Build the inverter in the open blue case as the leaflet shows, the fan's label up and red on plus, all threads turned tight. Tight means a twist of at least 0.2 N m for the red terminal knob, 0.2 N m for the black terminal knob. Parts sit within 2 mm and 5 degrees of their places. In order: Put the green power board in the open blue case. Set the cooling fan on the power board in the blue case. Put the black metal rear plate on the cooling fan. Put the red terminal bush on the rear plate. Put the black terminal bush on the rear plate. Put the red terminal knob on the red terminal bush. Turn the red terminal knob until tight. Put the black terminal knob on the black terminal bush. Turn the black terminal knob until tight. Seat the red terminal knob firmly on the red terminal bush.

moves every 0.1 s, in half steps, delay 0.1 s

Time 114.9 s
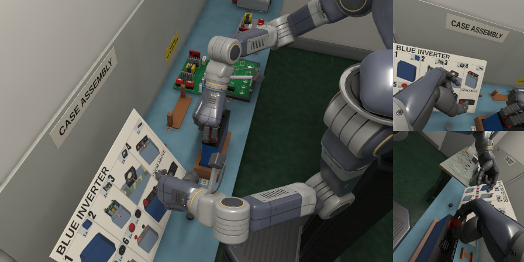C551 R514684397500600500450500413019t515530624i524564625m506563624r490542556l478541551e574658475 L489672357503565576600500496032t515486624i515421626m506456574r490460566l478461560e579672343

R503500497500602500500
R503500497501602499500r500501500
R503500497501602499500t503513496
R503500497503604500500e477512439
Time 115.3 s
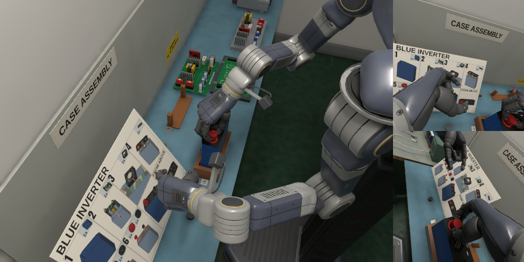C551 R514684397500600499404500472018t514530624i524563625m506563625r490543556l478542551e582667460 L489672357503565576600500496032t515486624i515421626m506456574r490460566l478461560e579672343

R503500497503604500500
R503500497501602501500e427488446
R503500497500602500500
R501498496501582499500e447486434
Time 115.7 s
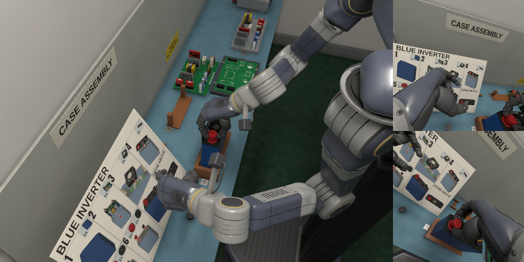C551 R514684397499600499412500547018t514530624i524564625m506563625r490543556l478542551e570666448 L489672357503565576600500496032t515486624i515421626m506456574r490460566l478461560e578672343

R501498493501550499500e491502435
R502498494501530499500e529516432
R504498498501524499500e544516429
R504500498501524499500t505512497e541510432
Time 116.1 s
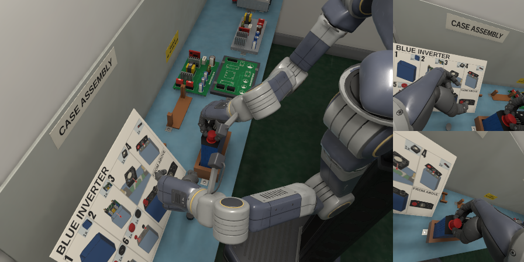C551 R513684397499600499430500571018t514530624i524564625m506564625r490543556l478542551e574668434 L489672357503565576600500496032t515486624i515421626m506456574r490460566l478461560e578672343

R503500497501522499500e533504436
R503500497501522499500e528500439
R503500497501522499500e524496443
R504500496501524499500t503510497i499494498m500497499e519492442
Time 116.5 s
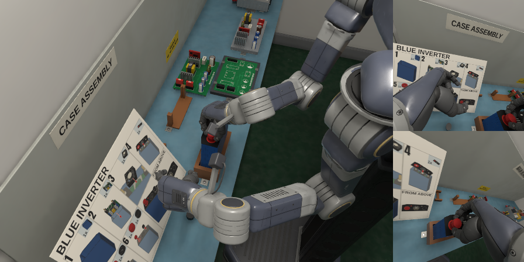C551 R513684397499600499444500583018t515530624i524564625m506563625r490543556l478542551e581668422 L489672357503565576600500496032t515486624i515421626m506456574r490460566l478461560e578672343

R504500496501532499500t501503499i500498499m500499499e520484429
R504500496501540499500t500499500i500501500m500501500e519476421
R504500496500534497500t500498500i500502500m500503500e515478435
R505500497499522499500t501497500i500503500m500504500
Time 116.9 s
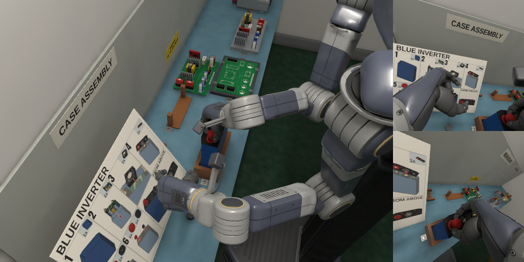C551 R513684396500600500467500594022t514528624i524565625m506565625r490543556l478542551e584664408 L489672357503565576600500496032t515486624i515421626m506456574r490460566l478461560e578672343

R504500498500510500500t501496500i500505500m500504500e503492481
Rt500496500i500505500m500505500r500498503l501498502
Rt500497500m500503500r500497504l500499503
Rr500498507l501498505
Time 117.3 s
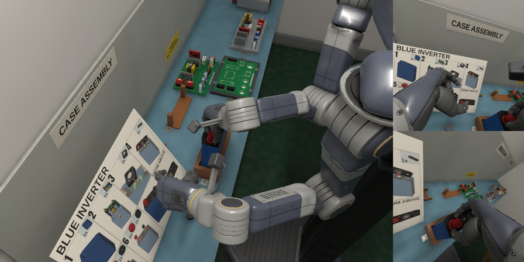C551 R513684396499600500471500596031t514524624i524570625m506570625r490541559l478541553e585663405 L489672357503565576600500496032t515486624i515421626m506456574r490460566l478461560e579672343

Ri499500500
Rr500500504l500500502
Rt501499501r500500502l500500502
R503500503r500500502
Rr500500502l500500502
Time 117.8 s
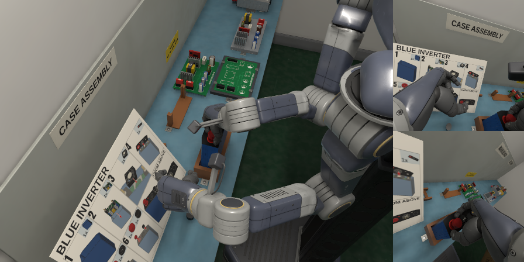C551 R514684396500600500471500596033t515523624i523570625m506571625r490540564l478540557e585664406 L489672357503565576600500496032t515486624i515421626m506456574r490460566l478461560e579672343

R504500501
Rl500500501
hold
R501500501500492500500
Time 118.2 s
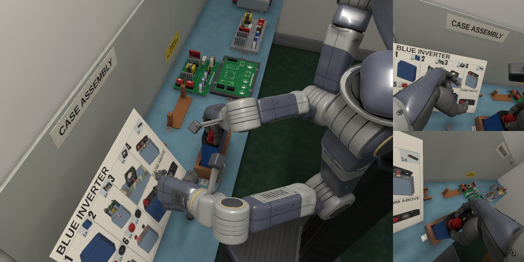C551 R514684396500600500471500596033t515523625i523570625m506571625r490540566l478540559e585664406 L489672357503565576600500496032t515486624i515421626m506456574r490460566l478461560e579672343

R501498501500472500500l501499501e522508509
R503498503500446500500
R503500503500420500500
R503500503500402500500m500500501
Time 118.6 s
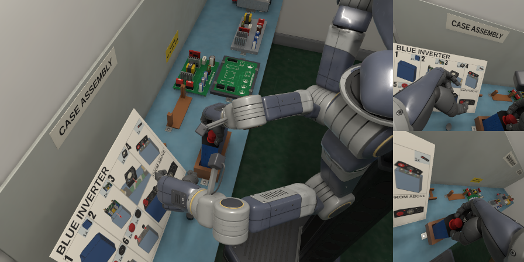C551 R514684396500600500444500583033t515523625i523570625m506571625r490540566l479539560e591668413 L489672357503564576600500496032t515486624i515421626m506456574r490460566l478461560e579672343

R503498503499396501500
R503498503499394501500
R503498503500394500500
R503498503500396500500
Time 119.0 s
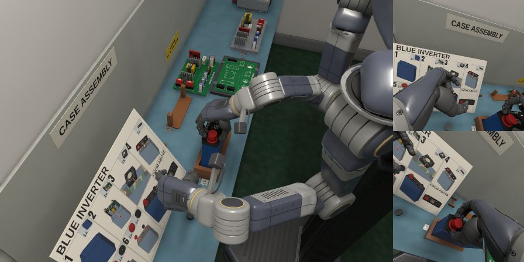C551 R514684396500600500402500519033t515523625i523570625m506571626r490540566l479539560e598672430 L489672357503565576600500496032t515486624i515421626m506456574r490460566l478461560e579672343

R501500501500398500500
R501500501499398501500
R500498503499400501500
R500498503500400500500
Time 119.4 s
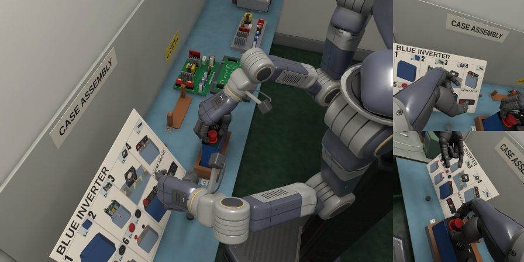C551 R514684397500600500416500446033t515523625i523570625m506571626r490540566l479539560e597672431 L489672357503565576600500496032t515486624i515421626m506456574r490460566l478461560e579672343

R500500500500396500500e431486452
R500500500499394501500
R501498499499392501500
R500496500500400500500
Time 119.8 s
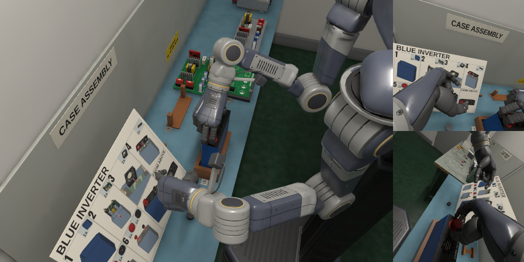C551 R514684397500600500478500402033t515523625i523570625m506571626r490540566l479539560e580668422 L489672357503565576600500496032t515486624i515421626m506456574r490460566l478461560e579672343

R499496501500426500500e435478498
R501498501501452501500e457490534
R503498500501464501500e465496560
R503500503500466500500e465492563
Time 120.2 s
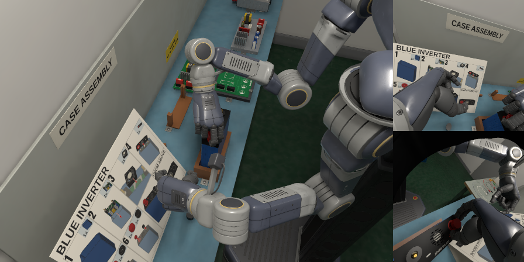C551 R513684397499600500529501404033t515523625i523570625m506571626r490540566l479539560e569665428 L489672357503564576600500496032t515486624i515421626m506456574r490460566l478461560e579672343

R501500501499466499500e464488556
R503500500500462500500e461482553
R501498499499450501500e449470557
R501498499499438501500e437454559
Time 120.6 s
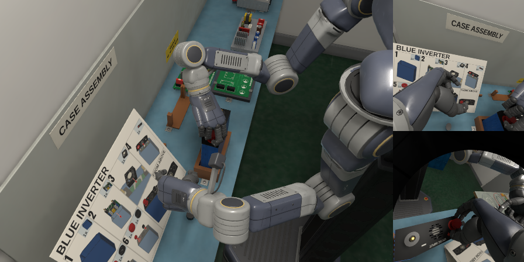C551 R513684397499600500555500417033t515523625i523570625m506571626r490540566l479539560e559661441 L489672357503565576600500496032t515486624i515421626m506456574r490460566l478461560e579672343

R503500500500432500500e429440552
R504500498501418499500e422424540
R503500500500406500500e415406523
R503500500500400500500e419396503
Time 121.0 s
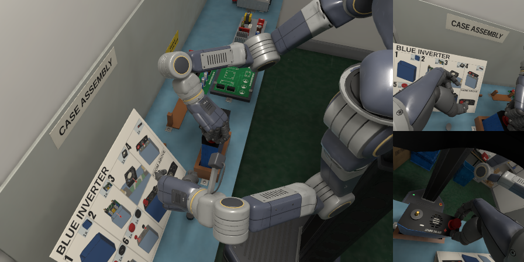C551 R513684397499600500592501460033t515523625i523570625m506571626r490540566l479539560e543645449 L489672357503565576600500496032t515486624i515421626m506456574r490460566l478461560e579672343

R503500500500400500500t500505500i500497500m500496500e430398483
R504500498500416500500t500506500i500495500m500494500e452420476
R503498500500438500500t500506500m500494500e472446478
Rt500506500i500495500m500494500
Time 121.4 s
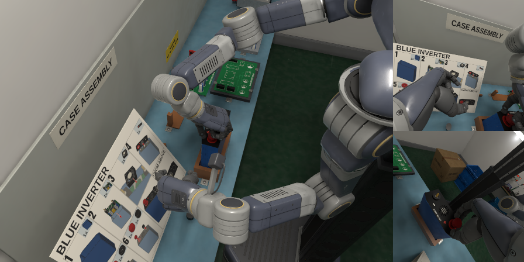C551 R513684396499600500597501525025t515527625i523567625m506567626r490540566l479539560e532627446 L489672357503564576600500496032t515486624i515421626m506456574r490460566l478461560e579672343

R503500503500498500500t500503499i500499500m500498499e493486499
R503500503500510500500t500506498i500497499m500497498r500500498l500501498e498492506
R501500501500516500500t501511496i499495498m500495497r500500497l500500497
R501500501500530500500t502513496i499494498m500494497l501500497
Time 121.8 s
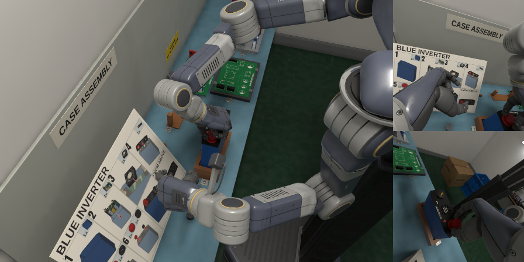C551 R513684397499600500596501528020t515530624i524566625m506564625r490540565l479539559e531626446 L489672357503565576600500496032t515486624i515421626m506456574r490460566l478461560e579672343

R503500503500546500500t502513496i499493498m500493497r500500497l501500497
R503498503500568500500i499492498r500500497
R503498503500590500500m500493498r500500497l500500498e529532563
R504500504499600501500t503512497r500500497l500500498
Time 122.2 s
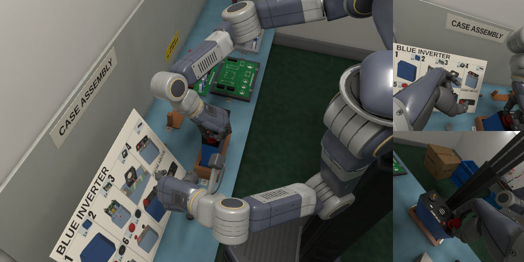C551 R513684397500600501599501487018t514531624i524566625m506564625r490540561l479539555e535631455 L489672357503564576600500496032t515486624i515421626m506456574r490460566l478461560e579672343

R504498504499602501500
R503498503499602499500r500501497l500501498e564546573
R503500503499602499500
R504500501499602501500
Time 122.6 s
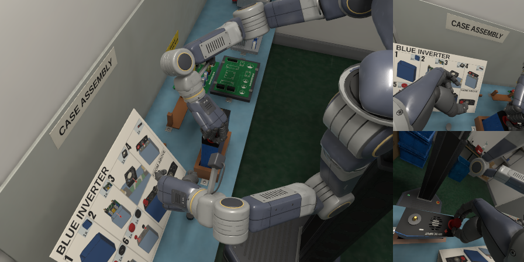C551 R513684397500600500562500422018t515531624i524565625m506563625r491540558l479540553e549641471 L489672357503565576600500496032t515486624i515421626m506456574r490460566l478461560e579672343

R504500501499602501500r499501498l500501499
R504500501500602500500e584550529
R506500500500602500500
R504500498500602500500t503513496r500502499l500501499
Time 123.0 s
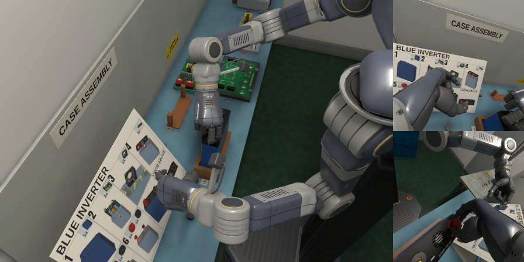C551 R513684397499600500490500401018t515531624i524565625m506563625r490541556l478541552e567653477 L489672357503565576600500496032t515486624i515421626m506456574r490460566l478461560e579672343

R504500498499602499500
R504500498500602500500
R503500497500602500500
R503500497500604500500
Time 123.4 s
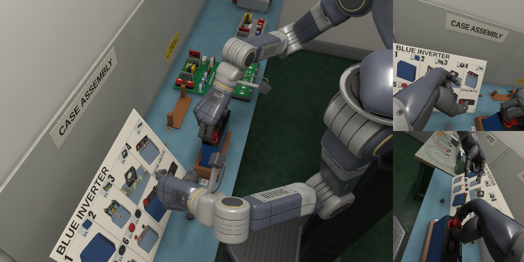C551 R514684397500600500424500435018t515531624i524565625m506563625r490543556l478542551e581664467 L489672357503565576600500496032t515486624i515421626m506456574r490460566l478461560e578672343

R503500497501604499500
R503500497501602499500e465506443
R501500496503602500500
R501500496501602501500
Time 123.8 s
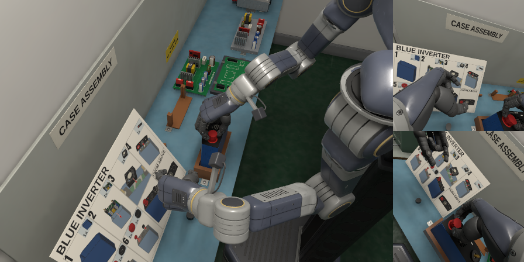C551 R514684397500600499400500497018t515530624i524564625m506563625r490543556l478542551e580668457 L489672357503565576600500496032t515486624i515421626m506456574r490460566l478461560e578672343

R501500496501600501500
R501498496501574499500t504514496i499494498m499495498e453486442
R501496493500542500500e495502442
R501498496500526500500e534518434
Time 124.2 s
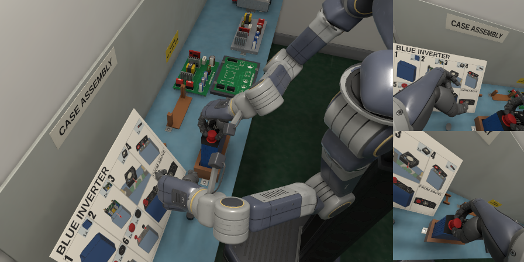C551 R513684397499600499423500564018t514530624i523565625m506563625r490543556l478542551e569666441 L489672357503565576600500496032t515486624i515421626m506456574r490460566l478461560e579672343

R504500498501522499500e544518429
R504500498503522497500e539510435
R503500497501522499500e532504440
R503500497501522499500e526500443
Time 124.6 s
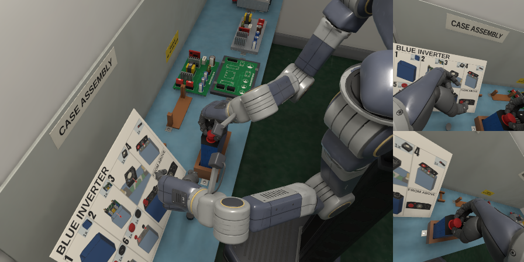C551 R513684397499600499436500577018t515531624i523565625m505563625r490543556l478542551e578669428 L489671357503565576600500496032t515486624i515421626m506456574r490460566l478461560e578672343

R503500497501522499500e524496446
R503500497501524499500t504510498i499495499m500496499e522492445
R503500497500532500500t501503499i500498499m500499499e522486434
R503500497500538500500t500499500i500501500m500501500e521480422
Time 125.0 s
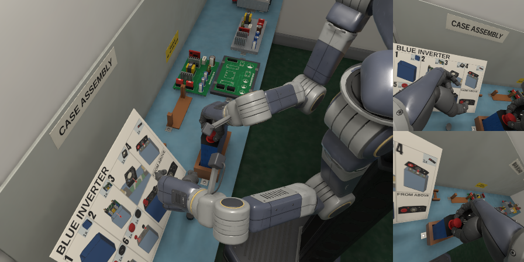C551 R513684397499600500451500587019t515530624i523565625m505563625r490543556l478542551e583667415 L489672357503565576600500496032t515486624i515421626m506456574r490460566l478461560e579672343

R504502496501532499500t500498500i500502500m500502500e515478435
R505502497501522499500t500497500i500504500m500503500
Rt501496500i500505500m500504500e502492480
Rt500495500i500503500m500506500r500498504l500498504
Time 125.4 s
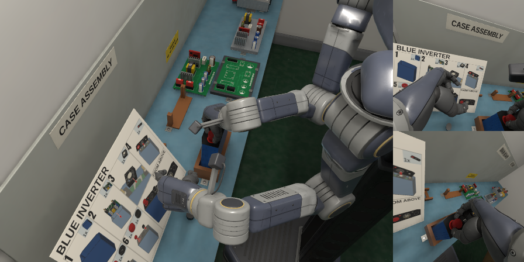C551 R513684396499600500471499596025t514527624i523568625m505566625r490543556l478542551e585664406 L489672357503565576600500496032t515486624i515421626m506456574r490460566l478461560e578672343

R503498500500500500500m501504500l500499503
Rt500498500r500498507l501498506
Rr500500504l500500503
R504500501500482500500r500500504l500500503e513506506
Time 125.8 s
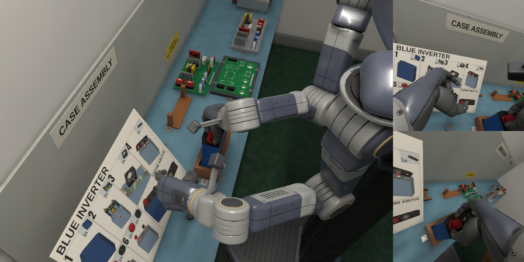C551 R513684396499600500471500596032t514523624i523570625m506571625r490541562l478540556e585664405 L489672357503565576600500496032t515486624i515421626m506456574r490460566l478461560e578672343

R503500503500458500500r500500502l500500502
R503498503500432500500r500500502e537526546
R503498503500410500500r500500502
R503500503500398500500l501500501
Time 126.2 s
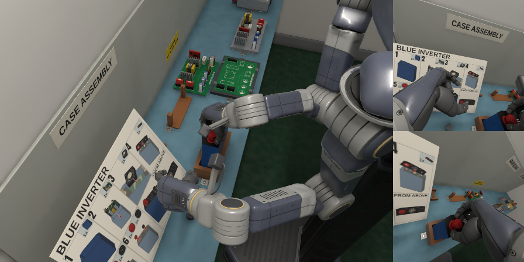C551 R513684396500600500437500578032t514523624i523570625m506571625r490541565l478540558e592669415 L489672357503564576600500496032t515486624i515421626m506456574r490460566l478461560e578672343

R503500503500394500500r500499501
R504498501500394500500
R504498501500394500500l500499501
R503498503499396501500
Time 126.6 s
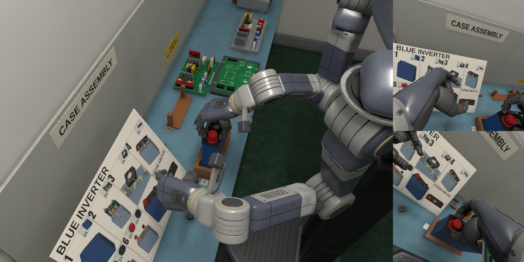C551 R514684397500600501400500510032t514523624i523570625m506571625r490540566l479540559e598672431 L489672357503565576600500496032t515486624i515421626m506456574r490460566l478461560e578672343

R503498503499398501500
R500500503500400500500
R499500501500400500500
R500498500499398499500
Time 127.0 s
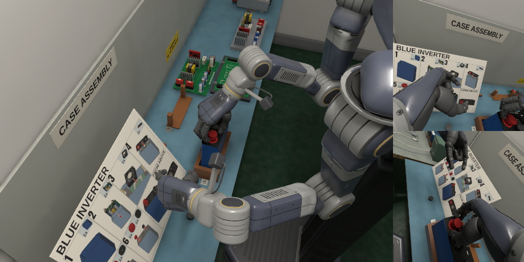C551 R514684397500600501421500438032t514523624i523570625m506571625r490540566l479539560e595672430 L489672357503565576600500496032t515486624i515421626m506456574r490460566l478461560e578672343

R501498499500394500500
R501498501499394501500e413476460
R501498501500394500500
R503498500500412500500
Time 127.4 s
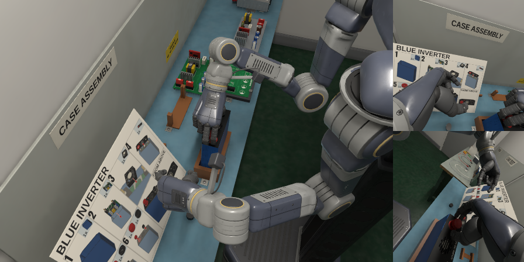C551 R514684397500600500488500401032t514523624i523570625m506571625r490540566l479539560e577667422 L489672357503565576600500496032t515486624i515421626m506456574r490460566l478461560e578672343

R500496500499440501500e449484519
R501498499499460501500e462492552
R503500503500466500500e464494564
R503500503500466500500e464490559
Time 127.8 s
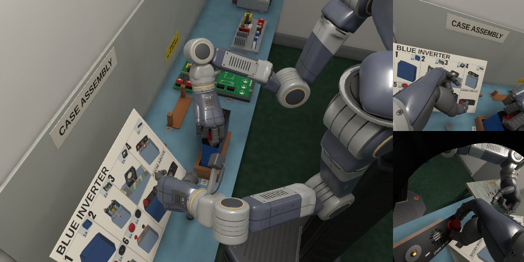C551 R513684397499600500532500405032t514523624i523570625m506571625r490540566l479539560e568665430 L489672357503565576600500496032t515486624i515421626m506456574r490460566l478461560e579672343

R503500500500466500500e463484553
R501500499500456500500e454474555
R501500499500442500500e440462559
R503500500500434500500e434450556
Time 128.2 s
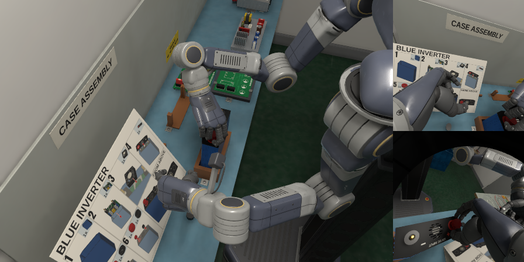C551 R513684397500600500560500420032t514523624i523570625m506571625r490540566l479539560e558659442 L489672357503565576600500496032t515486624i515421626m506456574r490460566l478461560e579672343

R503500500501426501500e426434547
R504498498501412501500e417414533
R506498500500402500500e414398515
R503500500500398500500e424394492
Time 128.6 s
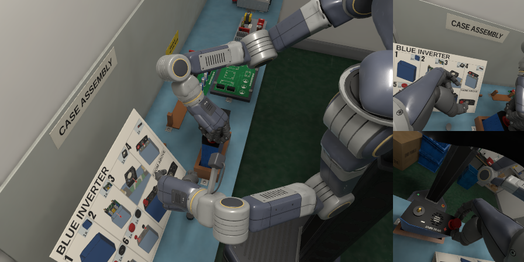C551 R513684397499600500592501460032t514523624i523570625m506571625r490540566l479539560e545648449 L489672357503565576600500496032t515486624i515421626m506456574r490460566l478461560e578672343

R503500500500406500500t501505500i500494500m500495500e441408477
R504500501501426499500i500491500e460434473
R504500501501454499500i500496500m500495500e478458480
R503498500499486499500t500504500i500501500m500495500
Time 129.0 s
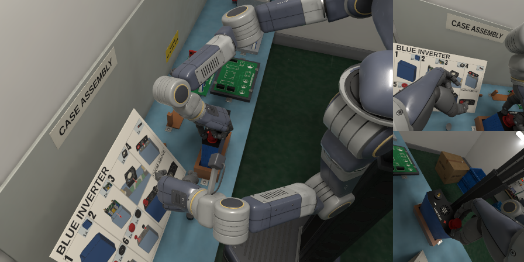C551 R513684397500600500595500530024t515527624i524565625m506567625r490540566l479539560e531627445 L489672357503564576600500496032t515486624i515421626m506456574r490460566l478461560e579672343

R501498501500506500500m500495500e497490503
R503500503500514500500t500504500m500499500e498490509
R501500501500522500500t500503499i500498500m500498499e498488514
R501500501499538501500t501507498i500496499m500496498r500501498l500501498e499490526
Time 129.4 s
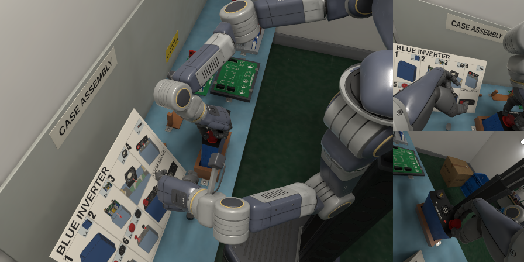C551 R513684397500600500597500526022t515529625i524567625m506565626r490540566l479539560e531624447 L489672357503565576600500496032t515486624i515421626m506456574r490460566l478461560e579672343

R503500503499558501500t502509497i499495499m500494497r500500497l501500497
R503500503500582500500t502508498r500500497l501501497e522520562
R503500503499600499500i499496499r500500497l501501497
R504500504497606500500t502509498r500500497
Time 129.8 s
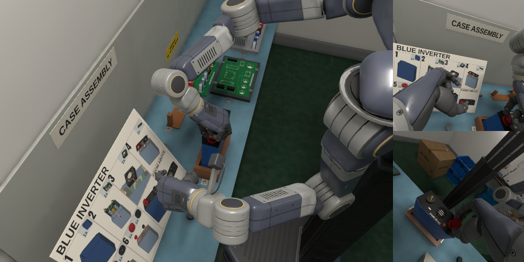C551 R513684397499600501597501476019t515530624i523565625m507564625r490540563l479540557e535628460 L489672357503564576600500496032t515486624i515421626m506456574r490460566l478461560e579672343

R504498504499606501500t502511497i500495499m499494498r500500497l500500498
R503498503500606500500t502512497r500500497l500500498
R504500501499606499500t503512497i499494499l500500498
R504500501500606500500t503512497m500492498r500501497l500501498e581546556
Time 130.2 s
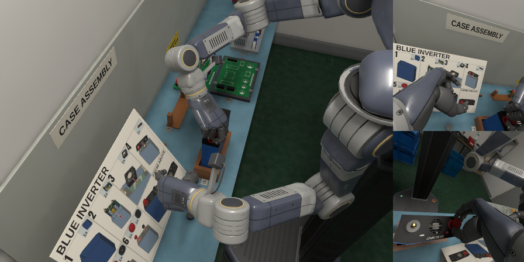C551 R513684397500600500550501414018t514531624i524565625m506564625r490540559l479540554e550640476 L489672357503565576600500496032t515486624i515421626m506456574r490460566l478461560e579672343

R504500501500606500500t503511497m500493498l500501498
R504500501500606500500t503512497i499493498
R504500501500606500500m500493497r499501499l500501499
R504500498500606500500
